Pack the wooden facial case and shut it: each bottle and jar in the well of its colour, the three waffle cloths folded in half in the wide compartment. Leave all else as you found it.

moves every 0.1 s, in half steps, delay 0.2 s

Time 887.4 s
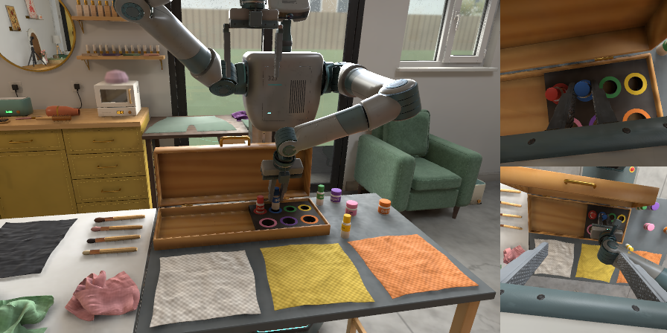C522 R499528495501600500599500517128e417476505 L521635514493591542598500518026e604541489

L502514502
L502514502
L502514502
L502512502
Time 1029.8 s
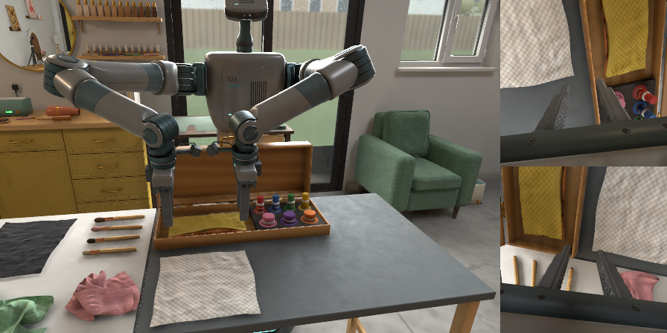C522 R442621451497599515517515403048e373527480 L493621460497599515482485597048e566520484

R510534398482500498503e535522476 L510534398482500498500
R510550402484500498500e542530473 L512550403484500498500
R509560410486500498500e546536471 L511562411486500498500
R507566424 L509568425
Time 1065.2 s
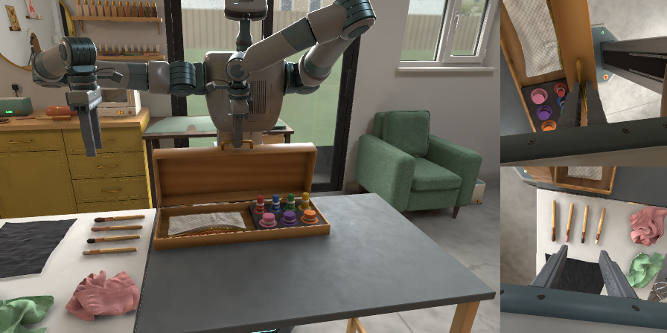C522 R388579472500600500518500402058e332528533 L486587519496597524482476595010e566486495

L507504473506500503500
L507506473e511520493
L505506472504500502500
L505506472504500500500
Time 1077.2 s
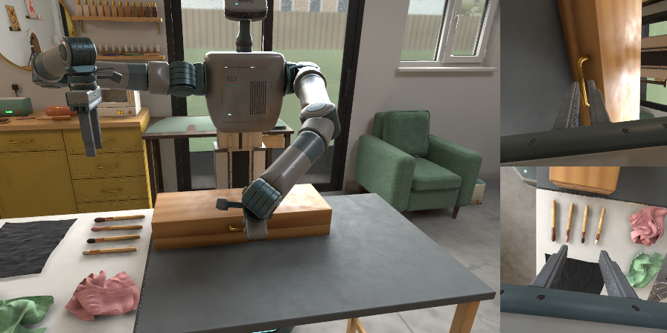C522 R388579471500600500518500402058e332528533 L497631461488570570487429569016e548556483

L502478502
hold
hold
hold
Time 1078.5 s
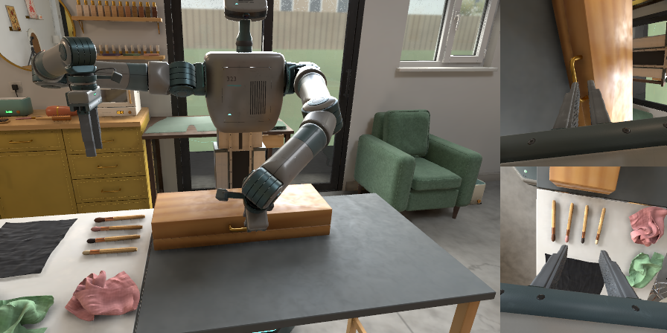C522 R388579472500600500518500402058e332528533 L497625460488570571488428569016e549553482

R502498502500500500509 L510474503492500499515
L520452504484500498500
R502496502500500500512 L530434504478500497514
L542418505472500497500
R502496504500500500507 L552410504470500496514e595390511
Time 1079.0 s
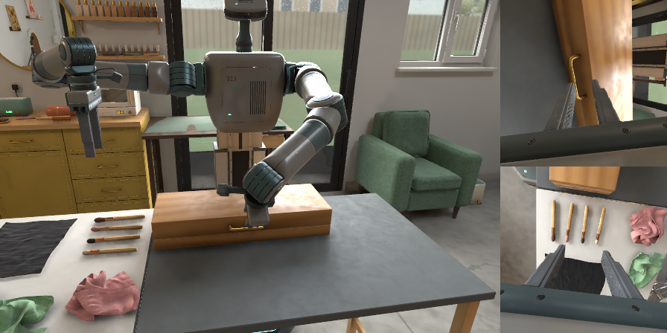C522 R388579471500600500518500402067e332528533 L498622460488572568487431571031e554549482

L560410507468500494500
R502498504500500500508 L566414508466498494513
L571420513466498494500
R502498502500500500507 L577422515466500494514
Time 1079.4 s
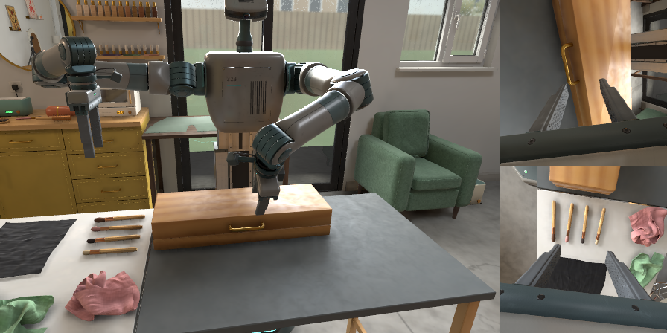C522 R388579471500600500518500402083e332528533 L505609461490583555486444581059e570532483

L580426522466500494500
R504498502498500502508 L583428526466500494514
L589432531466500494500
R502498502500500502507 L594434535466500494514e598422574
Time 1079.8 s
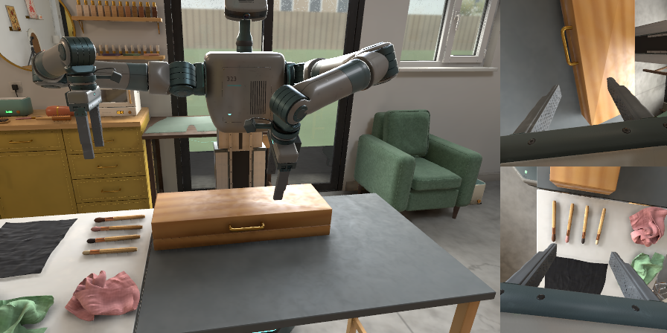C522 R388579472500600501518501402098e332529533 L517597462493592538483461591086e586515490

R502496502500500500500 L600440540466500494500e601430583
R502496502500500500508 L602444542466500494510e602438591
L599454544468500494500e596454590
R502498502500500500508 L592460541472502495504e587468585
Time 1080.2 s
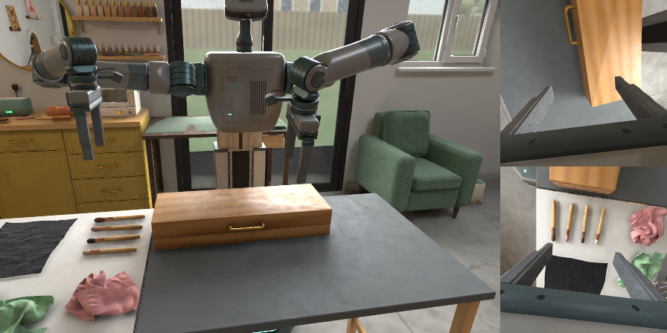C522 R388579471500600500518500402113e332528533 L531586467496598520482480596114e603502502

L572472535478500497500e566480568
L553480527486500498500
L532490516
hold
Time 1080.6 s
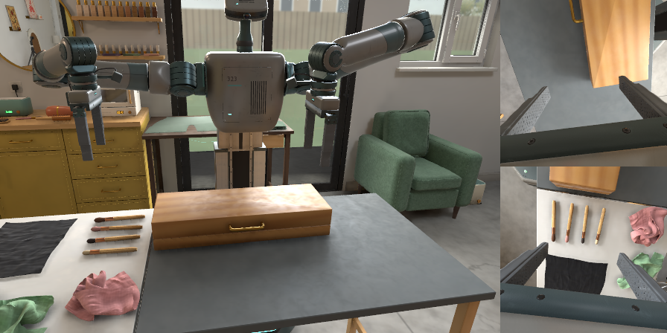C522 R388579472500600500518500402128e332528533 L546580474499600503482497598128e618496516

hold
hold
hold
hold
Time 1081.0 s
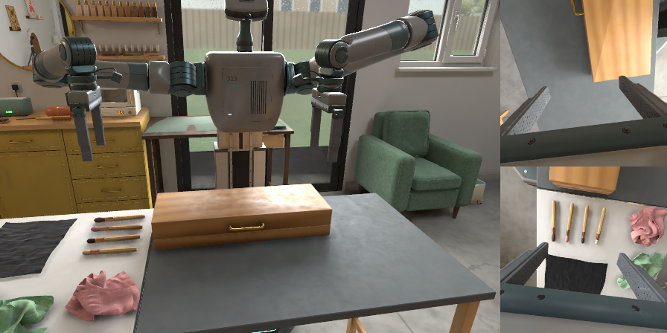C522 R388579471500600500518500402128e332528533 L550579475499600500482500598128e621495520

hold
R502496504
hold
hold
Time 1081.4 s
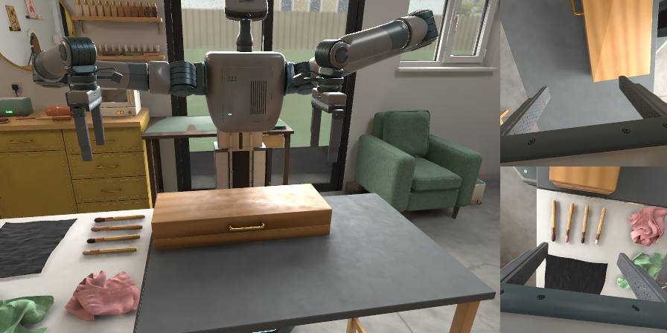C522 R388579471500600500518500402128e332528533 L550578475499600500482500598128e621495520

hold
hold
hold
hold
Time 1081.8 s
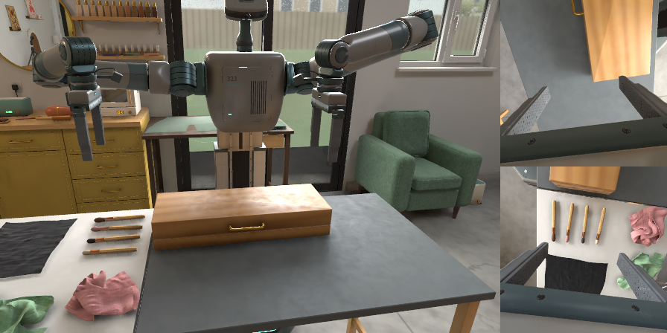C522 R388579472500600500518500402128e332528533 L550578475499600500482500598128e621495520

done
